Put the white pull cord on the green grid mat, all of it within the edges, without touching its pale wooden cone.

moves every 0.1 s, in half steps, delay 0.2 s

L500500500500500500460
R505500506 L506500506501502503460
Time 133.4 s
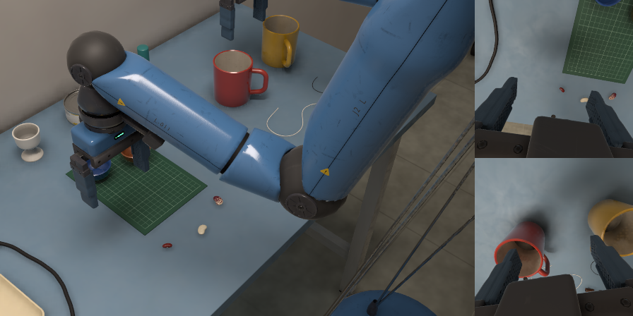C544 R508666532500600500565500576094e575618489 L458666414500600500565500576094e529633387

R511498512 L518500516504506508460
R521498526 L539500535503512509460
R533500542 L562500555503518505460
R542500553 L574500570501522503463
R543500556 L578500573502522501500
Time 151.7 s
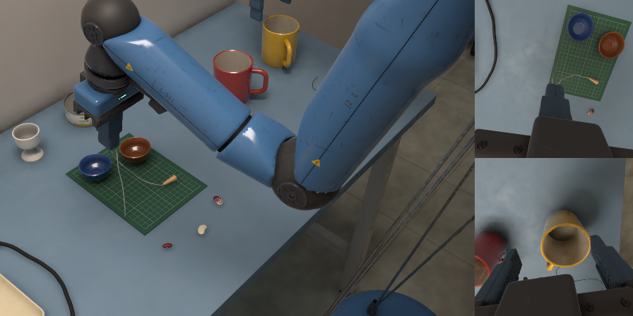C544 R523666552500600500565500576094e581618497 L454656427486599507560503580000e527632390

hold
hold
hold
hold
hold
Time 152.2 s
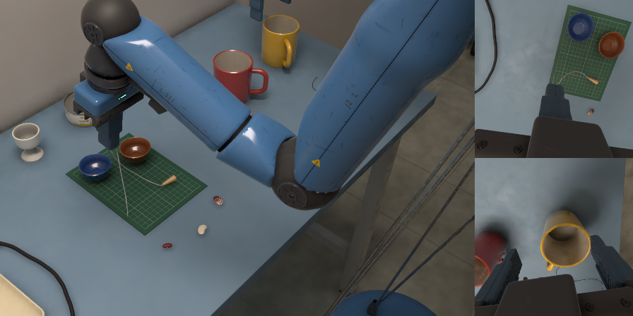C544 R523666552500600500565500576094e581618497 L454656427486599507560503580000e527632390

hold
hold
hold
hold
hold
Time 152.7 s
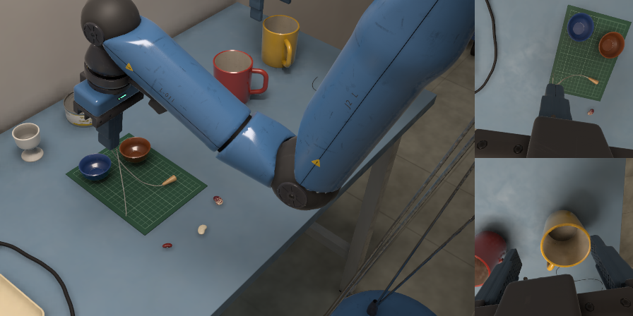C544 R523666552500600500565500576094e581618497 L454656427486599507560503580000e527632390

hold
hold
hold
hold
hold
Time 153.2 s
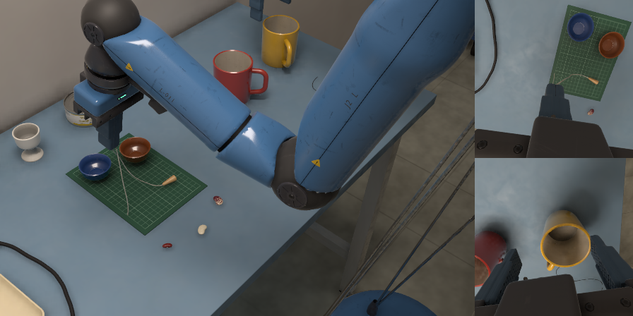C544 R523666552500600500565500576094e581618497 L454656427486599507560503580000e527632390

hold
hold
hold
hold
hold
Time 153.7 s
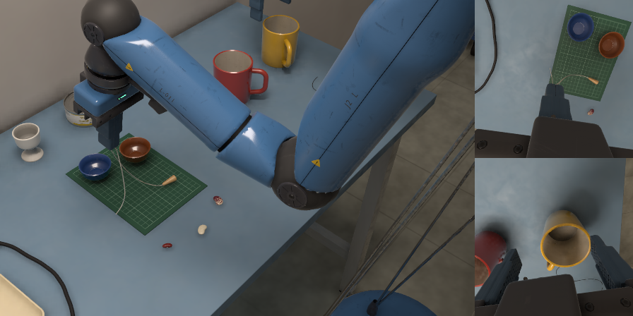C544 R523666552500600500565500576094e581618497 L454656427486599507560503580000e527632390

hold
hold
L510504507
L520512515499500497500
L535526524497500491500
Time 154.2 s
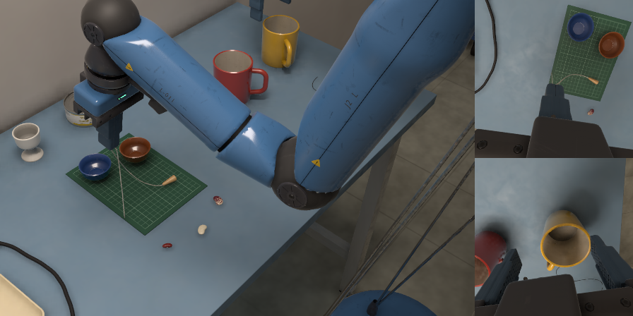C544 R523666552500600500565500576094e581618497 L455656427486599507560503580000e528632390

L545540531494500486500
L547546538492500485500
L542546540492500487500
L525544548495500490500
L506546552497500495500
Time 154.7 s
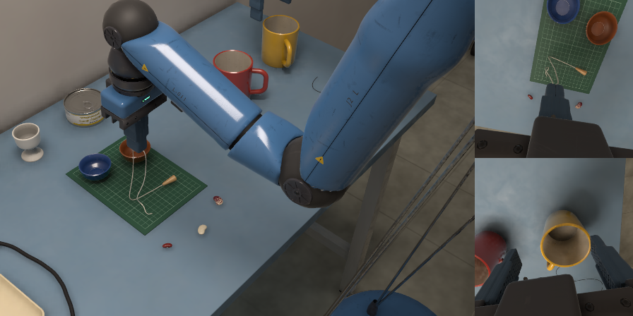C544 R523666552500600500565500576094e581618497 L466667436497600501561501580000e530632392

L482544549
L465544539
L450544520
L446546498
L452546474
